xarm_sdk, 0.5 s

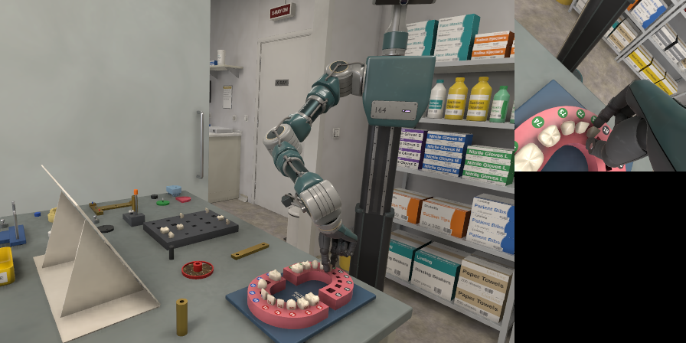R 463 -93 59, 1 1 -100, -94 35 -1, 8, tips 15 30 125, 15 60 126, 7 45 63, -10 43 56, -22 41 51. Base. Camera 1257 -6 459, -92 -34 -21, -36 93 4
arm.set_servo_cartesian([462.5, -93.1, 58.8, -179.6, 0.5, -110.5])
arm.set_gripper_position(68)
arm.move_thumb(15.1, 29.8, 124.6)
arm.move_index(15.5, 60.0, 126.0)
arm.move_middle(6.7, 45.0, 62.8)
arm.move_ring(-10.0, 43.0, 55.7)
arm.move_little(-21.8, 41.4, 50.7)
base.move(0.0, 0.0, 0.0)

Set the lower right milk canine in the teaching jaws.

arm.set_servo_cartesian([465.6, -99.7, 97.7, -179.6, 0.6, -133.0])
arm.set_gripper_position(149)
arm.move_thumb(15.2, 23.8, 124.6)
arm.move_index(14.7, 69.3, 125.1)
arm.move_middle(6.7, 43.7, 71.3)
arm.move_ring(-10.0, 40.6, 63.3)
arm.move_little(-21.7, 39.9, 56.5)
base.move(0.0, 0.1, 0.0)
